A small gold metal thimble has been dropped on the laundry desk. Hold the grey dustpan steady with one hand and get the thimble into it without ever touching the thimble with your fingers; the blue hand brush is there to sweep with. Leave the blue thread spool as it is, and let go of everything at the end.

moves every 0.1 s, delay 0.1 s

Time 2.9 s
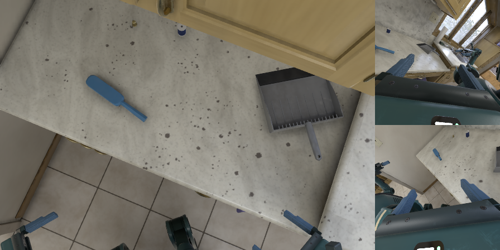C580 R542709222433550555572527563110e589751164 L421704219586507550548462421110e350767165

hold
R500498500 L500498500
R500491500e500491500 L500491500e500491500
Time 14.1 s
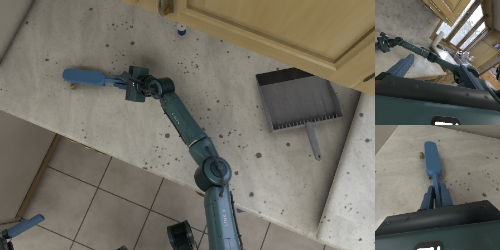C580 R432774337425559530514470594018e511731255 L421684219586507550548462421110e350747165

hold
hold
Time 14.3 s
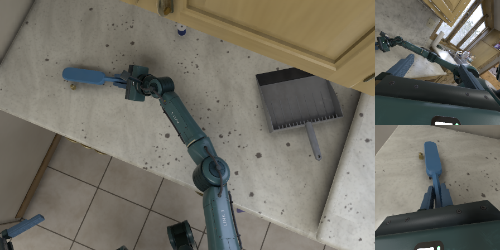C580 R432774337425559530514470594018e510731256 L421684219586507550548462421110e350747165

R501488500
R500476500500501500500
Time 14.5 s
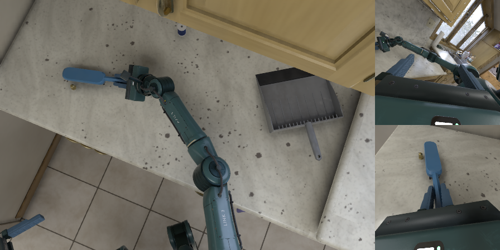C580 R432774337425559530514470594018e510731256 L421684219586507550548462421110e350747165

R500469496500505500500
R500470490500509500500
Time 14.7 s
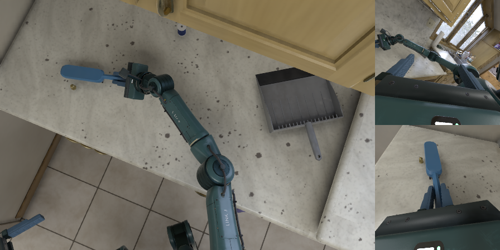C580 R432768337426559532516469594018e513729256 L421684219586507550548462421110e350747165

R500482485500513501500
R498494483500515501500
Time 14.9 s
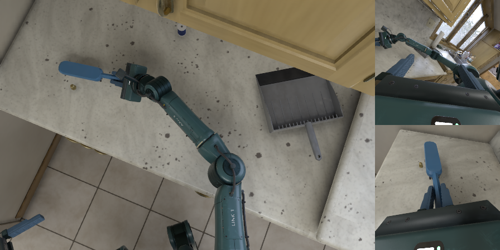C580 R432762335429559538524469592018e520726257 L421684219587507550548462421110e350747165

R498501481499516501500
R498501480499516501500
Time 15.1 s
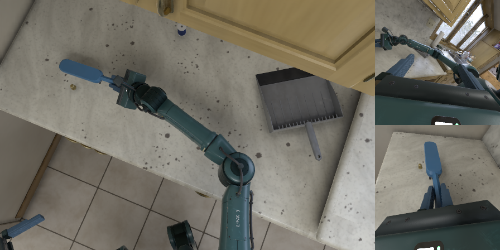C580 R432761331434559546534469589018e526724257 L421684219587507550548462421110e350747165

R499502479500517501500
R499502479500519501500
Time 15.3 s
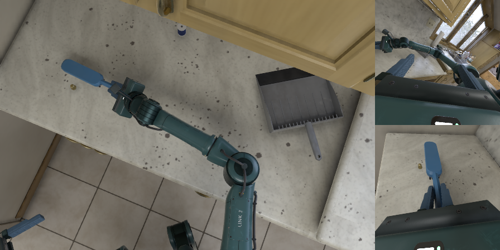C580 R432762326439559554545470584018e529722257 L421684219587507550548462421110e350747165

R499502477500522502500
R499502473501524502500
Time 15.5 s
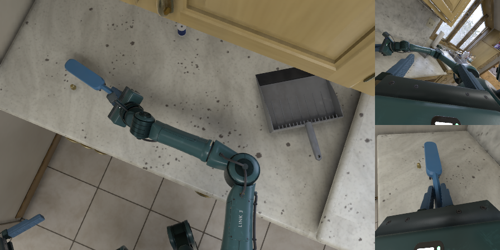C580 R431763321448559562557470577018e530723257 L421684219587507550548462421110e350747165

R499503471501525502500
R500507472501524501500
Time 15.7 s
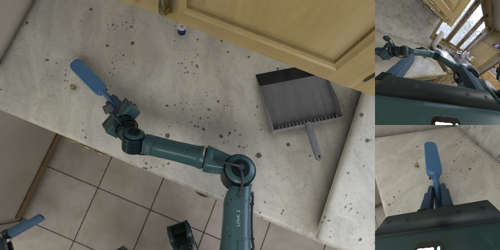C580 R431763314459557571570470565018e528727256 L421684219587507550548462421110e350747165

R500517475501521501500e475512498
R500525481500516500500e478502500
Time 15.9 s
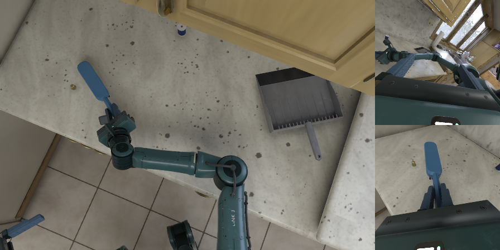C580 R431765308472557577581470551018e523731256 L421684219587507550548462421110e350747165

R500525490500509500500e485497501
R500521497e492494502
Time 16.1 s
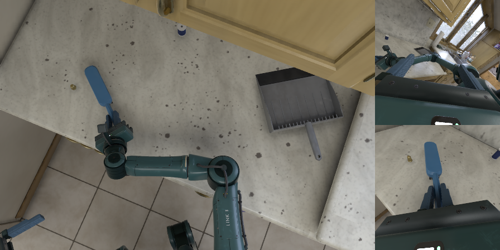C580 R431771305480557580586470542018e518732256 L421684219586507550548462421110e350747165

R500517499e497497501
R500511500e497497501
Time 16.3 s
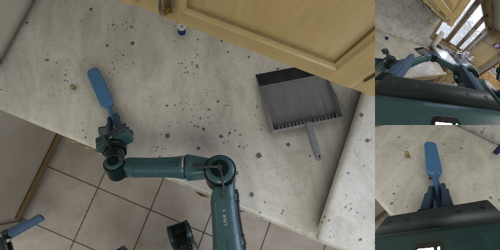C580 R431775304481557580586470541018e516731256 L421684219586507550548462421110e350747165

R500506500
hold
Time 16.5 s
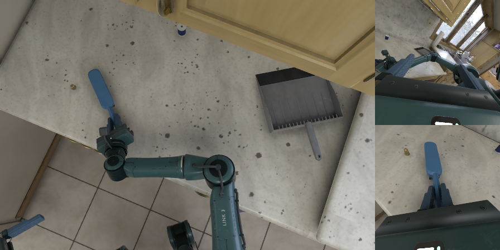C580 R431777304481557580586470542018e516730256 L421684219586507550548462421110e350747165

hold
R500500500501501500536 L501503504498500499460
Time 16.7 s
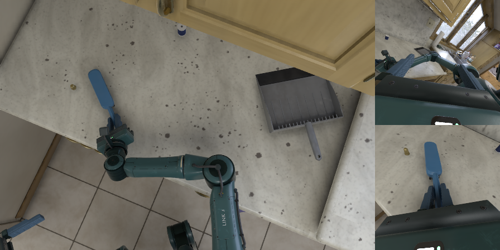C580 R431777305481557580586471542018e516730256 L421684219586507550548462421110e350747165

R500498499 L502508510495499498460
R501490494500500500500e500486504 L504512517493498497460
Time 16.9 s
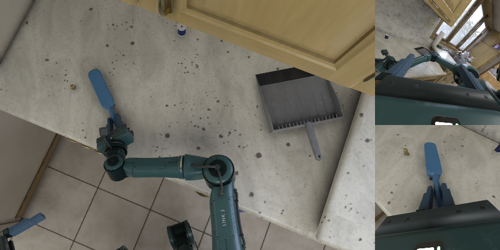C580 R431777305481556581586470541027e515730256 L421685220586508550548460422106e350747165

R503479489e504478506 L505516521490497496460
R504470485 L506519525488497495460
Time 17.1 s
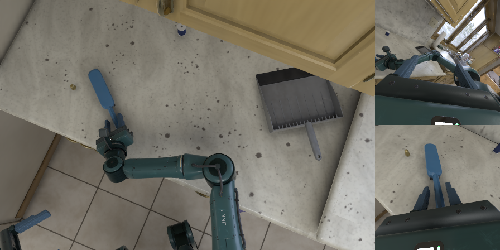C580 R431774303481556581586470541045e515728257 L422688224586509551548454426088e351748166

R508468483499500500500 L506522528487496495467
R523474487495502500500 L506523530486496496500
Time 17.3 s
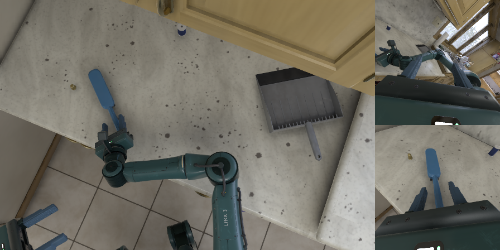C580 R433767299481556580586470541054e517723258 L424692230585510552548445432070e352749167

R541484492490505500500 L506523529486496496500
R554492496486506501500 L507523529486496497500
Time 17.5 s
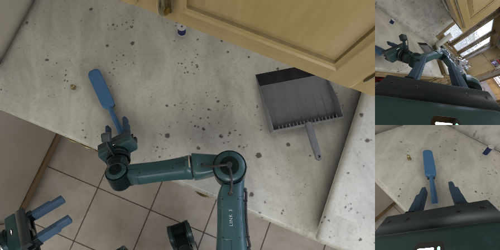C580 R439762297483560578587472541054e521720258 L425697236584513553548437440052e353749168

R559495497485507501500e552486492 L507523529486495498500
R562496497484507500500 L506524529486495499500
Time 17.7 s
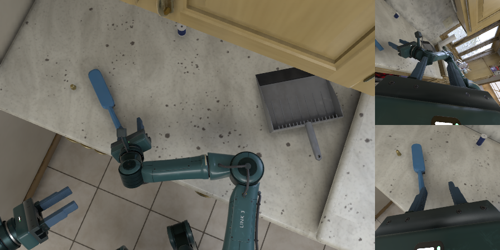C580 R451761296486568572589478539054e532718257 L426702243582517554549429448050e355750170

R562497497484507500500 L505524528486495500500
R563498498485508501500 L505525528486494501500
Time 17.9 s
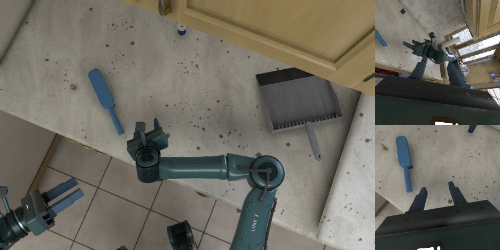C580 R465760295489576564591482537054e543715255 L427708249581522555550424458050e356749173

R562498497485508501500 L506525527486494502500
R562498496485507501500 L505526527486493503500
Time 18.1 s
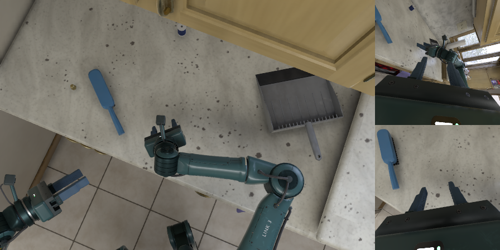C580 R478760294492583556594487533054e554713250 L429713255578529556552421469050e358748176

R561497497486507501500 L505526528486493504500
R562498497487508501500 L505527527487493505500
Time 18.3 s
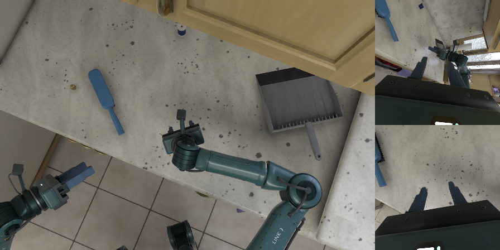C580 R491759293494588547595491529054e564712244 L430719262574537556555419480050e359747180

R562498497488508501500 L504527527488492506500
R561498497489507501500 L503527526489491508500
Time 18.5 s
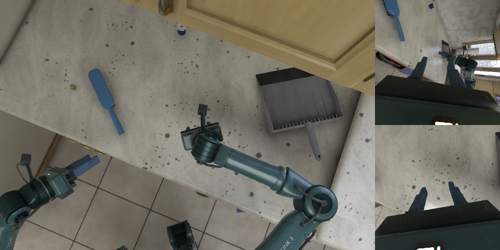C580 R505758293496592539597495524054e572711237 L431725268570545556559420491050e361745184

R561499498490507501500 L503528526489491509500
R561500498491507500500 L503528526490491510500
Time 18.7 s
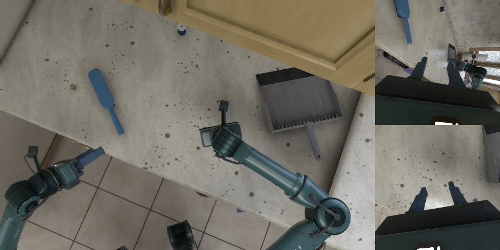C580 R518758292496595532598497519054e579709230 L432731274563554556564423501050e364743188

R561500498492506500500 L502528525492490512500
R560500498494505500500 L501527524494489513500
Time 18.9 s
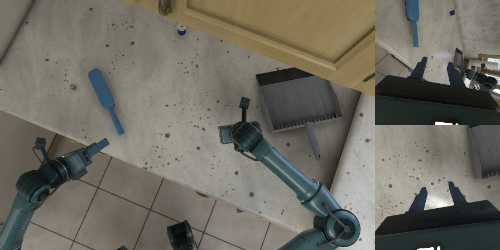C580 R532758292498597525599499514054e583708223 L432737280554563556570429512050e367740193

R561502498496505499500 L501527524495489514500
R561503498498504499500 L501526523497490515500
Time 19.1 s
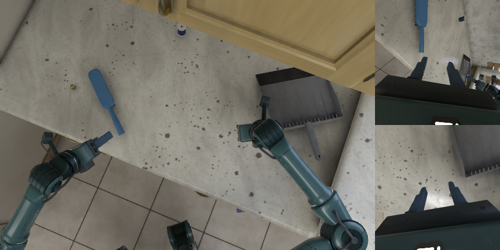C580 R545758291498598522599499511054e586707217 L432743285543570557575437521050e370738197

R560504499500502498500 L500525522499490515500
R560506500502500497500 L499524520500490515500
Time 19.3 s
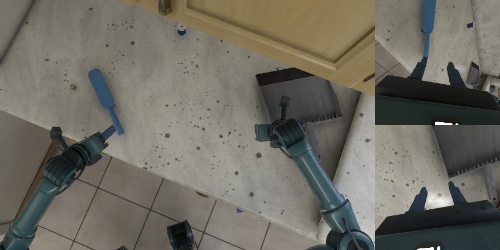C580 R559759291500598521600499508054e589706212 L433749290530575558580446528050e375736201

R560507501504497496500 L499522519501490515500
R557509501505494496500e507499480 L499520517502491514500
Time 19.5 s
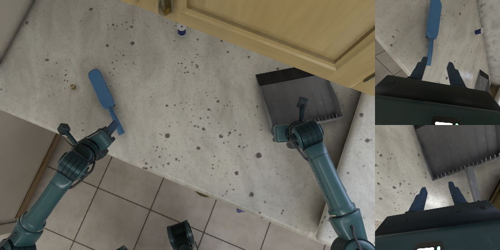C580 R572760291502597523600496509054e591705207 L432754295517578560583456534050e379734204

R552510501506492496500e505500482 L500517514503493512500
R540508501506493496500e504500486 L500512510502495509500
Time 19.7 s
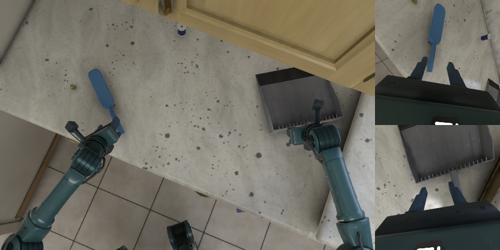C580 R584762291503596527599493514054e592705203 L432758298505578562585464539050e384733206

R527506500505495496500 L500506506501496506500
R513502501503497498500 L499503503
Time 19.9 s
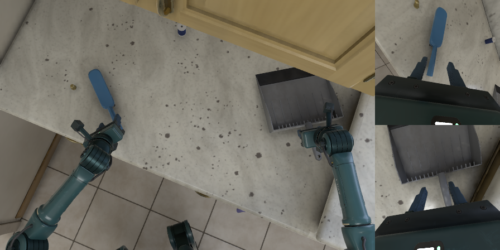C580 R592764291504595531598489519054e593705200 L432760300498577563585468541050e387733208

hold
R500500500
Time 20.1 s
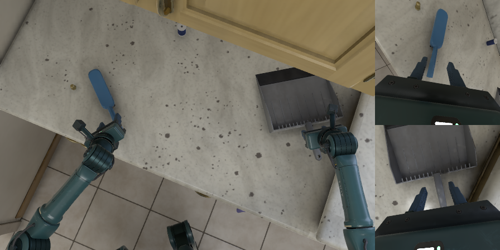C580 R594764291505594532597488520054e593705198 L432761301496577563585469542050e389732208

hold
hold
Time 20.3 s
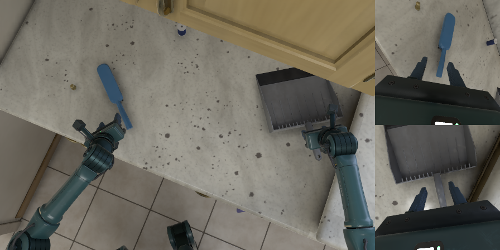C580 R594764291505594532597488520054e593705198 L432761301497577563585469542050e389732208

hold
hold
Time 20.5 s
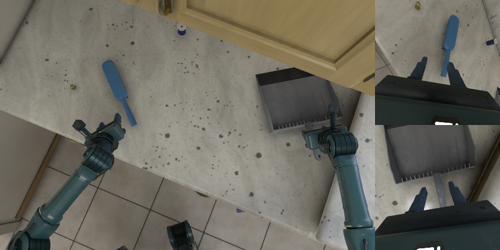C580 R594764291505594532597488520054e593705198 L432761301497577563585469542050e389733208

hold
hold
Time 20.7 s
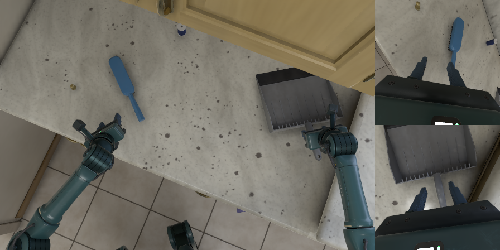C580 R594764291505594532597488520054e593705198 L432761301497577563585469542050e389733208

R500509504500500500496 L508501503502500501500
R501519507 L516501507503499502500
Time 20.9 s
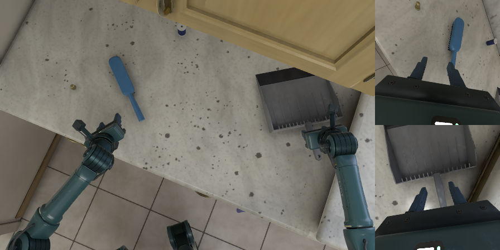C580 R594765292505594532597488520053e593705198 L432761301496577564585469542050e389733208

R502526508 L525502511504499502500e521494508
R502528509 L531501513506499503500e525486511
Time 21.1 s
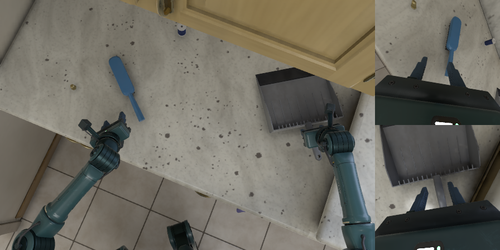C580 R595770293505595532597488520050e593705200 L437762303495575566585469542050e392732209

R502523509 L533502513507498503500e528482511
R501518508 L531501513506498503500e531481510
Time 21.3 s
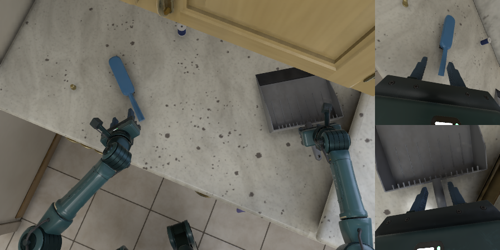C580 R595776295505595532597488520050e592706203 L444762306493572569586469541050e397730211

R500514506 L524501510504499502500e525485506
R499511505 L516500507503500501500e517489504
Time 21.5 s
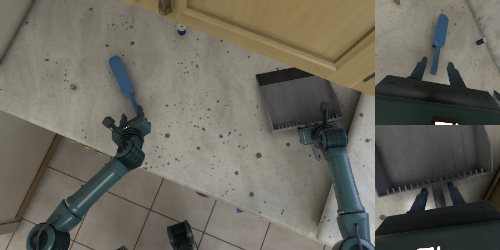C580 R595779297505595532597488520050e591706206 L450762308490569572586470541050e404725214

R500507504 L507500503e507493502
R499502502 L502500501
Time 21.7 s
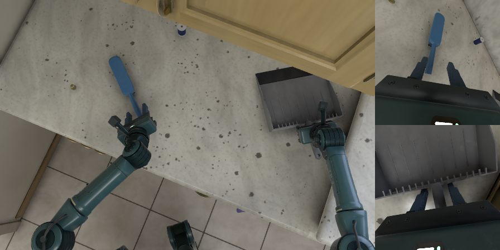C580 R595782298505595532597488520050e591707207 L453762310489567573586469541050e408723214

L500501500500500500500
hold
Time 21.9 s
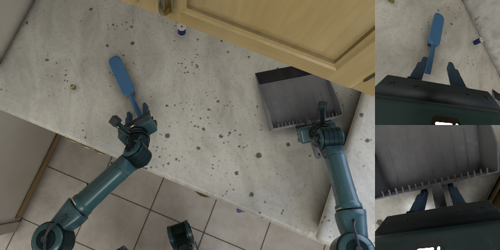C580 R595782298505594532597488520050e590707208 L453763310490567573586469541050e409722215

L500502500
L498511504
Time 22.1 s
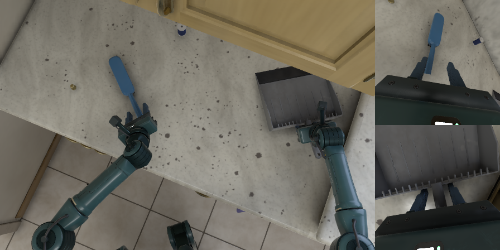C580 R595782298505594532597488520050e590707208 L453763310489567573586469541050e409722215

L496520508
L496525510
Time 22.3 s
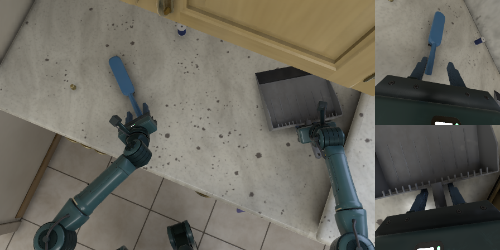C580 R595782298505594532597488520050e590707208 L452766311489568573586469541050e409723214

L496524510
R501500500 L497520508e512502499
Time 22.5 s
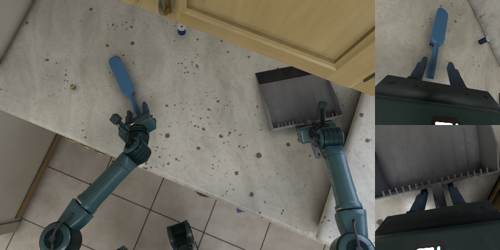C580 R595782298505594532597488520050e591707208 L452772313489568573586469541050e412725214

L498514506e511499500
L499507503
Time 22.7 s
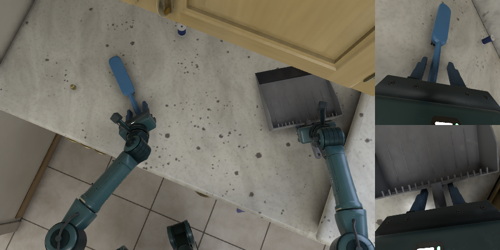C580 R595782298505594532597488520050e590707208 L451776315489567573586469541050e415726214

hold
hold
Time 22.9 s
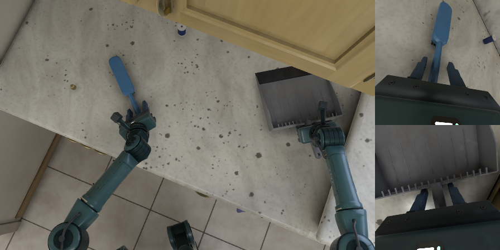C580 R595782298505594532597488520050e591707208 L451777315489567573586469541050e417726213

L500500500
R500500500500500500460 L500500500500500500460
R500500500500500500460 L500500500500500500460
